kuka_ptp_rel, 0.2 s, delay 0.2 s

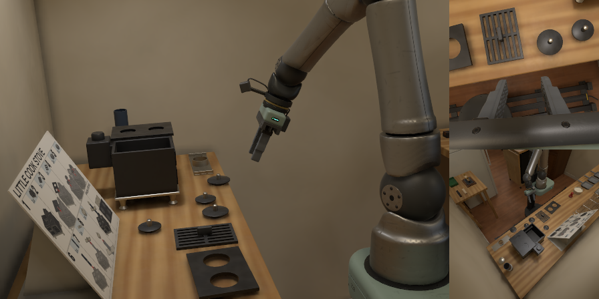R joints 66 7 -4 121 33 46 93, 268 -374 191, 42 -3 -91, -8 -100 0, 44. Torso joints 462. Base. Camera 485 897 606, -10 -95 -30, -99 13 -5

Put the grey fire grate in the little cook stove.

PTP_REL {A1 0.85, A2 3.84, A3 5.43, A4 1.55, A5 7.85, A6 -5.88, A7 -6.37}
